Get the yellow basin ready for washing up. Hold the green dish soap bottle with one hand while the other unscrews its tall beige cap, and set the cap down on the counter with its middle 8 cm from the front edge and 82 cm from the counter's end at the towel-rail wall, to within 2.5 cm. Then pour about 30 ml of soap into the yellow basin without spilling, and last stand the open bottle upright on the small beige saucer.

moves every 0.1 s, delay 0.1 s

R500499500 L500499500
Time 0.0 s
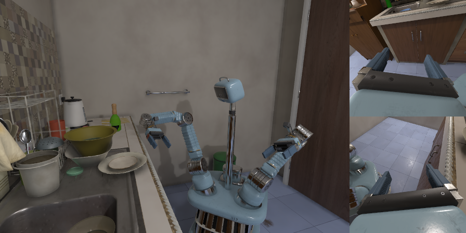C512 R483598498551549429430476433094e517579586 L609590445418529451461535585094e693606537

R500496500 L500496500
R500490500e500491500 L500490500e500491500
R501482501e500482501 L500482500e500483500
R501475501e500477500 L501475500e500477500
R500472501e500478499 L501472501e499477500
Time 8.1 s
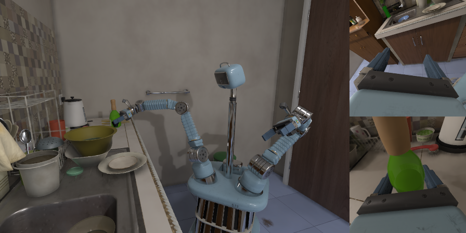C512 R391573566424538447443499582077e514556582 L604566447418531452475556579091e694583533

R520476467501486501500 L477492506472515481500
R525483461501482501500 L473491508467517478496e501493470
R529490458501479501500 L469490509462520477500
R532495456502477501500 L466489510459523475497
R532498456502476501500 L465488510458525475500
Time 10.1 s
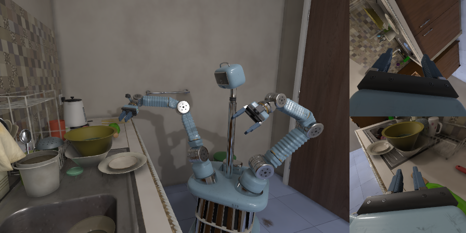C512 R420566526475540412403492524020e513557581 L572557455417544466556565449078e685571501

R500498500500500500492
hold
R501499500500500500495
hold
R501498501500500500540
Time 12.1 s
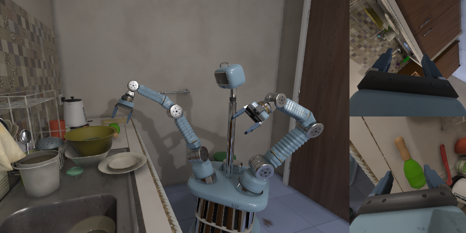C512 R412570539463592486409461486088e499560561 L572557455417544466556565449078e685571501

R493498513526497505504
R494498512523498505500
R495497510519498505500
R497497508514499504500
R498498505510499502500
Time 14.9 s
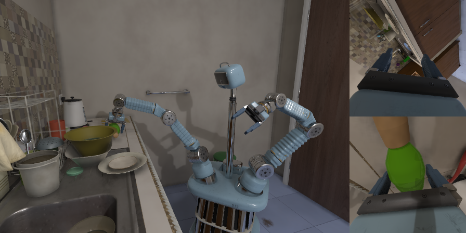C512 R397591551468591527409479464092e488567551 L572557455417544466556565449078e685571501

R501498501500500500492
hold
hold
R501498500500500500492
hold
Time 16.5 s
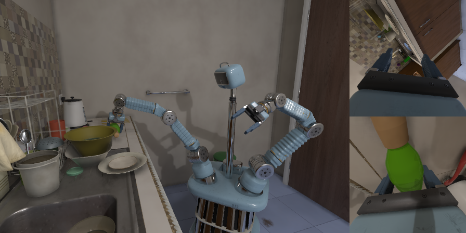C512 R398589550468592525410480462073e489566551 L571556455417544467555563445078e684571500

R519471490492490497500 L490495504487508494497
R525467484490488496500 L486494505481512491500
R529469477489486495500 L482493506476516489500
R533476470489486495500 L477492507471521488500
R537482464489486495500 L474491508467524487496
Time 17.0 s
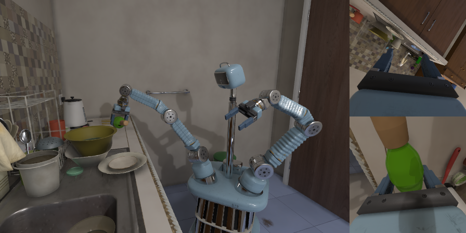C512 R411576541472596503419478446073e491564554 L562554458417547471545528415075e677566495

R540488459489486495500 L470489510463527485500
R540493456489486495500 L468488511459530484500
R540495455489487495500 L466488511457532485500
R541495454489487495500 L466488511457533486496
R541495454489487495500 L466488511457534487500
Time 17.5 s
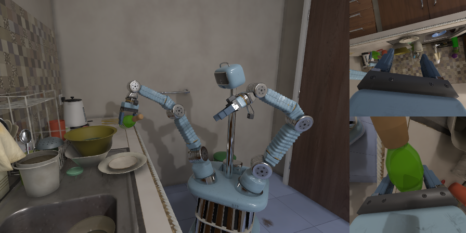C512 R431572519482596479431473433073e502558560 L545549463418554480492455411067e659558493

R541495454489487495500 L466487511456535488500
R541495455489487495500 L466487511457536489500
R541494455489487495500 L466487511458536490495
R541495455489487495500 L466488510458536492500
R541495455489487495500 L467488509459536493500
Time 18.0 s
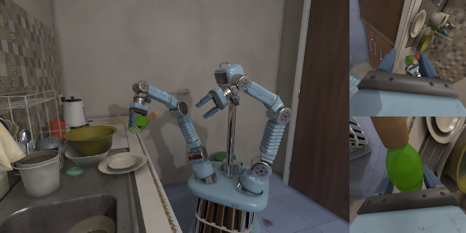C512 R451571495498591459445465424073e507556564 L526543468420559490442420487062e635551500

R541494456489487495500 L469488509461534494500
R540494457489487495500 L471489509465532495497
R537494461490488496500 L476491508470528496500
R534494465491489496500 L480492507475524497500
R526495474494492497500 L485493506480520498500
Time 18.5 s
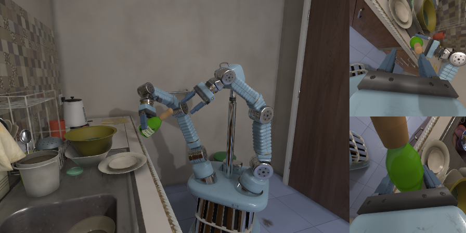C512 R470569475515582445459455421073e508556562 L511538472423564496448441562059e613552499

R517497483496495498500 L488494504485515499500
R509497491 L492496503490510500500
L496497502493507500500
L499497501
R501498501
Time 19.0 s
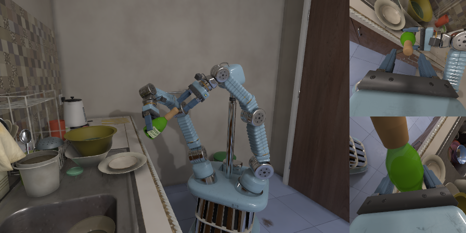C512 R475569470519580443461453421073e508556561 L507537473424564499460454579059e604555497

hold
hold
hold
hold
L503497501
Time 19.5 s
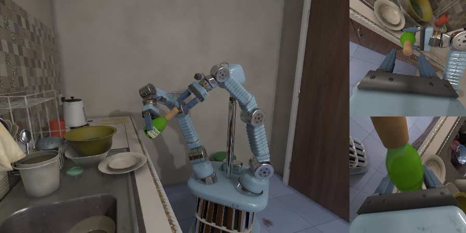C512 R475569470519580443461453421073e508556561 L507537473423564499460454579059e604555497

hold
L503497501
hold
hold
L497502501
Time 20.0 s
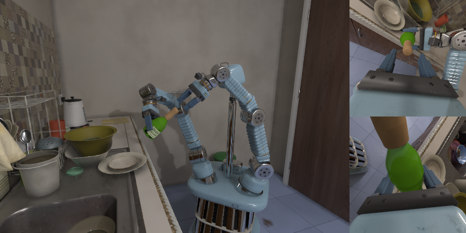C512 R475569470519580443461453421073e508556561 L507536473423564499460454579059e604555497

L491507501
L482515501
L476519500e490502504
L473522500e487504505
L474522501e487504503
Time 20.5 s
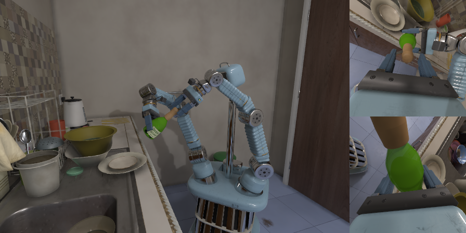C512 R475569470519580443461453421073e508556561 L497545473424565499460454579059e601556499

L480517500
L488510500500500500460
L495504500500500500460
L499500501499500500460
L501498501499500501460
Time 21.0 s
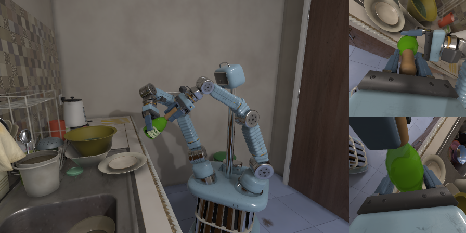C512 R475569470519580443461453421073e508556561 L491551473424565499460454579033e597557499

L502498501500500501468
hold
L501498500501499500500
L501498501504496500500
L501498501509492500500
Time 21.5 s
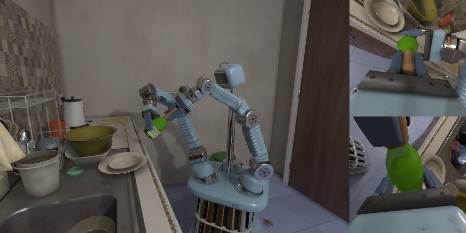C512 R475569470520581444462454420073e507556560 L491551473424565498458453578032e597557499

L501498500517485501500
L501498500525479501500
L502498500533472501500
L502498501538468501500
L502497501541465501500
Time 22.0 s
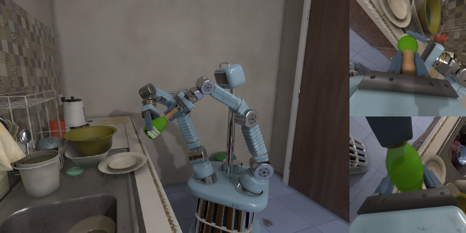C512 R475569470519580443462453420073e508556561 L491551473424565499438427528032e597557500

L501497501543464501500
L501498500543464501500
L501498500542464501500
L501498501542464501500
L501498501542464501500
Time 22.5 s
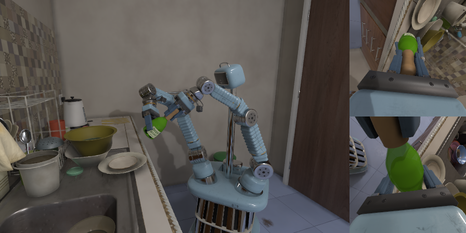C512 R475568470519580443462453421073e508556561 L491551473424565499451442435032e596557502

L501498500543463501500e495501507
L501497500543464501500
L501497500542464501500
R502498500499500500500 L501497500542464501500
L501498500542464501500
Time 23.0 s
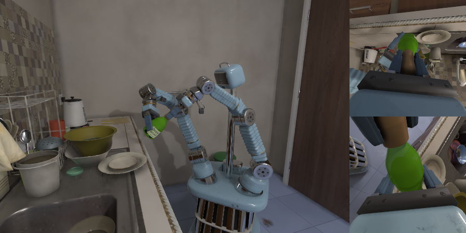C512 R475568470519580443461453421073e508556561 L491550473424565499510511401032e595557505

L501498500542464501500
L501497500542464501500
L501497500543464501500
L501498499543464501500
L502498499543464501500e496501507
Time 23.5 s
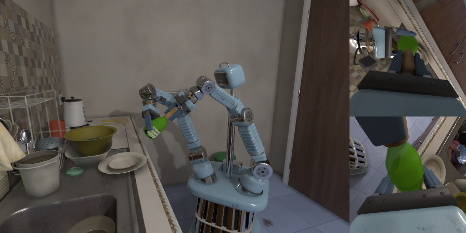C512 R475569470519580443460453421073e508556561 L491550473424565499559569459032e593558506

L502498500543464501500
L501498500542464501500
L502498500543464500500
L502498500543464500500
L502498500542464501500
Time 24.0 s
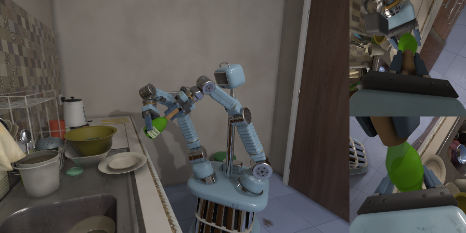C512 R475569470519580443461453421073e508556561 L491550473424564499553564555032e591558509

L502498500542464501500
L502498500543464500500
L502498500541465500500
L501498500532473500500
L502498501522481501521
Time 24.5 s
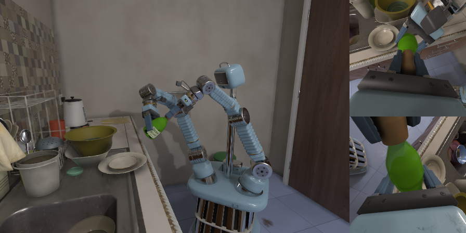C512 R475569470519580443461453421073e508556561 L491550473424565498503506600032e590559510

R501498501 L502498501511490501500
L502498501504497500500
L501499500
hold
R503499500500500498500 L501498501499500502500
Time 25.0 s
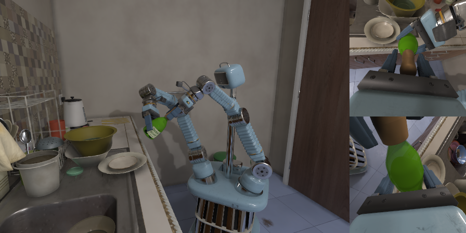C512 R475569470519580443461453421073e508556561 L491550473424565499495496600053e590559510

R506502501500500495500 L501497501499500504500
R510506501500500489500 L501496501499501507500e511495512
R513510501500500484500 L500495500499501511500
R517512501500500480500 L500494500499500513500
R522513500500500478500 L500494500499500515500
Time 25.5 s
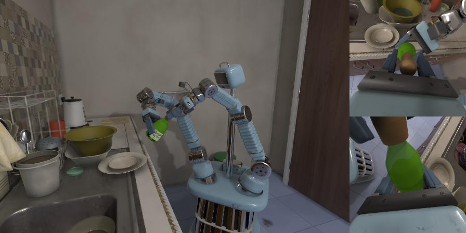C512 R480574470536574443452463421073e507556562 L490549473415553498496497600053e597556516

R524512501500500477500 L500493501498501516500
R525510501500500476500 L500493501498501516500
R527507501500499476500 L500493501499500515500
R528506501500499477500 L500493500499500515500
R526504501500500479500 L501494500498501514500
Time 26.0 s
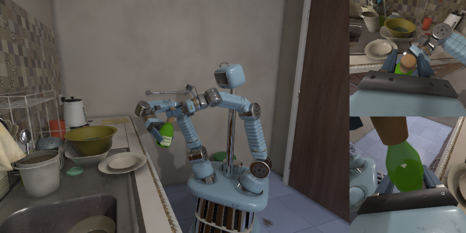C512 R493580470564552444441487420073e507556564 L490546473404527498497499600053e610552517

R523501501500500481500 L501494501498501512500
R517499501500500487500 L501495501499500509500
R511499501500500492500 L501496501500500506460
R506498500500500496500 L502497501500500503460
R503498500 L502498500500500501460
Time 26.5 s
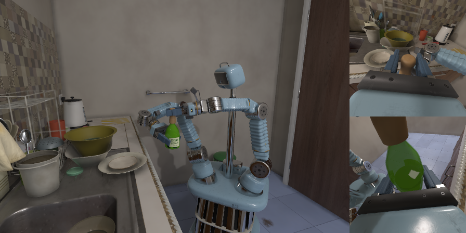C512 R500580471574538444439500421073e507556566 L490545473401513498498500600035e616551513

L502499500500500500490
L501499501500500500490
L501498501500500500490
Le502500494
hold
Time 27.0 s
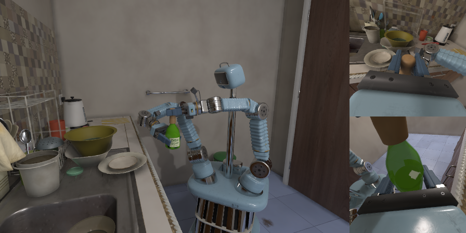C512 R500580471574537444439500420073e507556566 L489545473401514498498500600035e617550513

R501498500501502500500 L502498500500499500500e504499493
R501498500500505500500 L502498500500497500500e503499498
R500498500500510500500 L502498499500494500500e502500506
R500498499500515500500 L501499498500490500500
R499498499500518500500 L501498498500488500500
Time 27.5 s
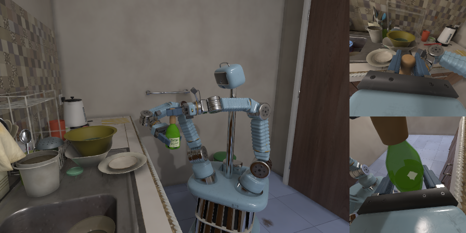C512 R500581470566537435429500429073e510556572 L490545472402514490490500599035e618550514

R499498499500520500500 L502498497500487501500
R498498499501521501500 L502498497500486501500
R498498499501521501500 L502497497500486501500
R498497500500520500500 L501496498499487500500
R499498500500519500500 L502495497500487500500
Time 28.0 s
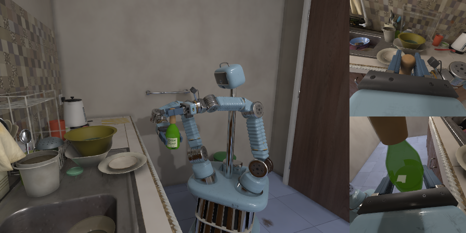C512 R499580469538538416409501459073e519557587 L490544471406514468467500595035e613553528

R499498500500515500500 L502495498500490500500
R500498500500509500500 L502496500500494501500
R501498500500504500500 L502497499500497501500
hold
hold
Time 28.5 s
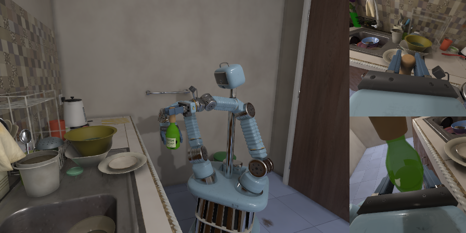C512 R498581469524538411403501474073e523557591 L490543470410513458458500591035e608556537

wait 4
R502497500
hold
hold
R501498500
hold
L501494500e499500499
R501498501 L501488501e497500498
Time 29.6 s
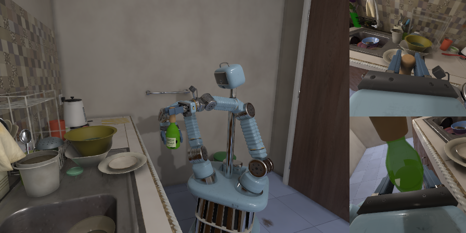C512 R498580469525538411403501474073e523557591 L490543470410513458458500591035e608556537

R495499502500501502500 L502485501e497500497
R486499503500503503500 L502486500e497500497
R471499506501506504500 L502490500e498500498
R456499509501508506500 Le499500499
R444494514501510508500 L501498501
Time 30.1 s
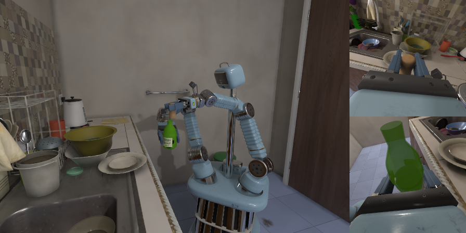C512 R489581471518539410402497479073e523557590 L490538470410514458458500591035e607556536

R439489517501511509500
R439482520502512509500 L497501503499501500500
R441478521502513509500 L490504508500504500500
R441475522501513510500 L478511515500509500500
R442474522501512510500 L467518521500513500500
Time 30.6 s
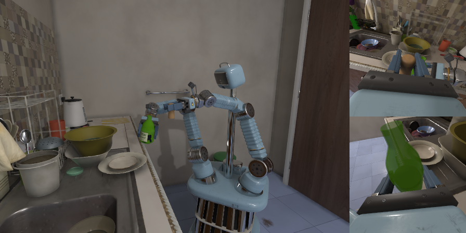C512 R458574480493543410402481499073e521556585 L487540472409514462461500592035e606555533

R442473522501512510500 L459523527500516500500
R442474522501513510500 L455525531500518500500
R443474522501513510500 L454525533500519501500
R442473523501513510500 L453526534500520501500
R443473523501512509500 L454526533500520501500
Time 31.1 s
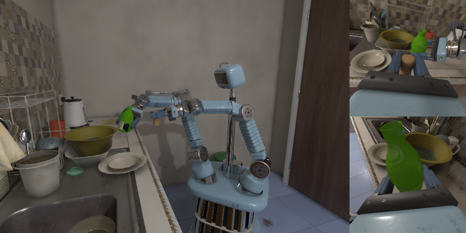C512 R427562491466541415408465519073e514555577 L464553486402514489489500599035e595557516

R442472523501512510500 L453527533500520500500
R442473523501512510500 L454526532500520500500
R442472523501513510500 L454527532500519501500
R446474522501512510500 L461525526500516501500
R450475521501511509500 L469523521500512501500
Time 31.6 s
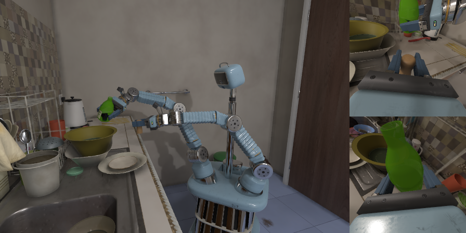C512 R396549502443536426421450536073e499560564 L439568502404514523523500597035e571572506

R463480516500508507500 L477521515500508501500
R476485510500506505500 L482522512500505501500
R489491505 L487519508
R497495502 L492515505
L496509502
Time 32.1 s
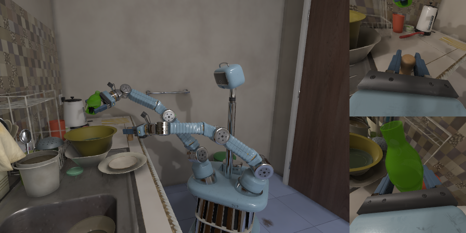C512 R381542508433532433430443543073e487567557 L428579508406513533533501594035e561584504

R502497500500500501500
hold
hold
hold
L502499501
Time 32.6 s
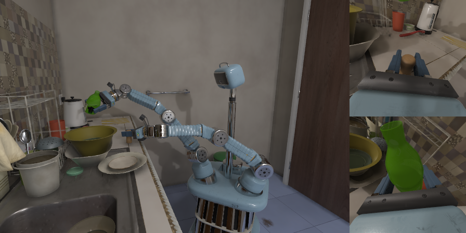C512 R381542508432531433431442543073e488567557 L427581509406513533533501594035e560585504

L502501501
L502502501
L502503500
L502503500
L502503500
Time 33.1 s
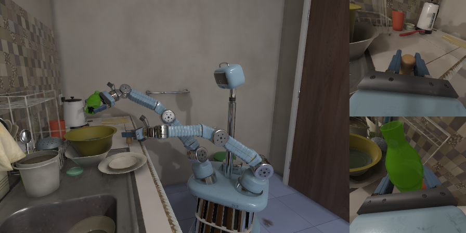C512 R381542508432531433431442543073e488567557 L427583509406513532533501594035e561584503

hold
L501498501
hold
hold
hold
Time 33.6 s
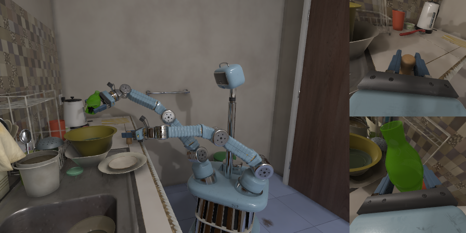C512 R381542508432531433431442543073e488567557 L427583509406513533533501594035e560584503

hold
hold
L502499500500500500524
hold
hold
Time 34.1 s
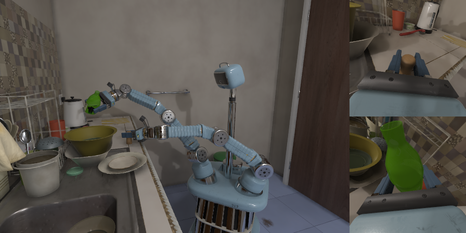C512 R381542508432531433431442543073e488567557 L427583509406513533533501594047e561584503

hold
L504497500
L510496498
R502498498500500501500 L519493494
R502498493502502503500 L532490488
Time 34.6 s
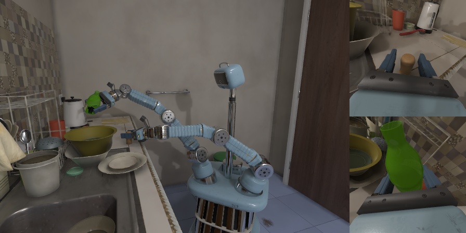C512 R381542508432531433431442543073e488567557 L429582508406513533533500594059e564580502

R502498484504504505500 L544487483500500499503
R501498472508507509500 L551484479500499498500
R500499460511509513500 L552482476499499496503
R501499450513511516500 L551481473499498495500
R502498447515512518500 L551480470498498494504e541478500
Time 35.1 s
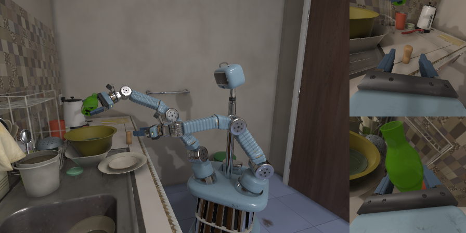C512 R380543494421528445445427542073e494563549 L452575498406516531531500595064e588562497

R501496452516511519500 L550480470498498494500e538481502
R501495463517508520500 L550480470498498493504
R500494482519504520500 L549480470498497493500
R500495497519501519500 L550480470498497493503
R500495503517500516500 L551479469499497493500
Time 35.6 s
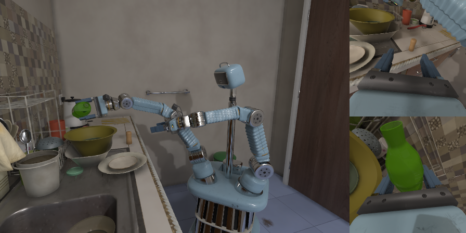C512 R380542476408511463480404521073e500563536 L478566483407527526527499596075e609553497

R501496502515500514500 L550480469499497493504
R502496500514500513500 L551479468498497494500
R502496500512500511500 L550479469498497494504
R502496500509500508500 L551479468498497493500
R502497500505501505500 L550480469499497493503
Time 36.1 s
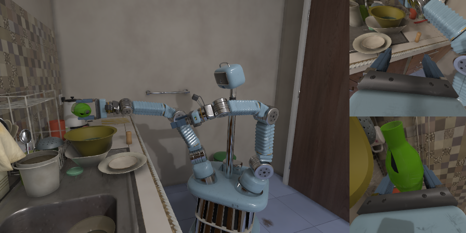C512 R380541476407498464503400496073e504562534 L504556467410537521522499597083e625551495

R502498501502501503500 L550480469499497494500
R502497500501500501500 L551479469498497494504
L551479469498497493500
L549480470499497493503
L545482472499498494500
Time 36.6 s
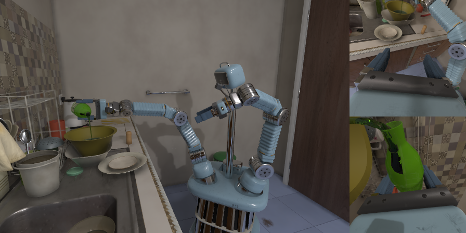C512 R380541476407497464506401492073e504562533 L529546452413547516518499598093e634552492

L537485477499498495500
R501498501 L527489484499498496500
L517492490
L509495496
hold
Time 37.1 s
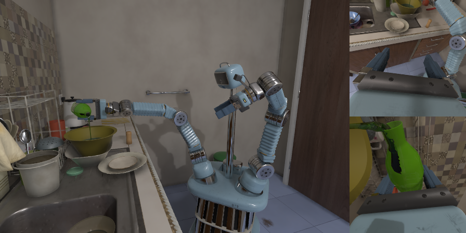C512 R380541476407497464506401492073e504562533 L544540443416553513515499599093e633553490

hold
hold
hold
hold
hold
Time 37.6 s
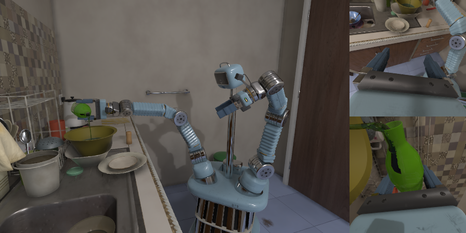C512 R380541476407497464506400492073e504562533 L544540443416553513515499599093e633553490

hold
hold
R502497501499500500500
R502498501497500498500
R501499501494500495500
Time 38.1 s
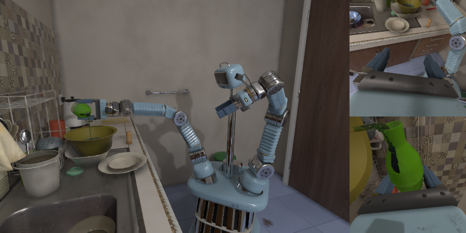C512 R380541476407497464506400493073e504562533 L544540443416553513515499599093e633553490

R500499501491500492500
R501499502487500489500
R502499501484500486500
R504500499482500484500
R506501497481500483500 L501499500
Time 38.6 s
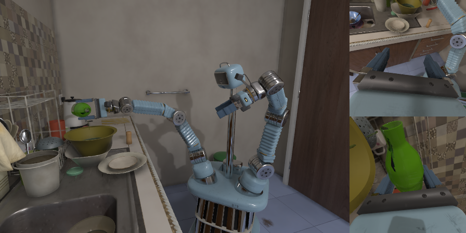C512 R380542477407507464487402514073e500563536 L544540443416553513515499599093e633553490

R515501492481500483500
R531501485483501485500
R547502479484502487500
R555503476486503489500
R558503475487503490500
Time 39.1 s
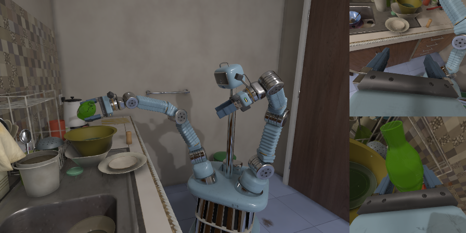C512 R394544469410521461462419544073e510558536 L544540443416553513515499599093e633553490

R558503474488503490500
R559504474488503490500e544493488
R559504474488503490500e549498479
R559502475488503490500e552502475
R559502475488503490500e550506474
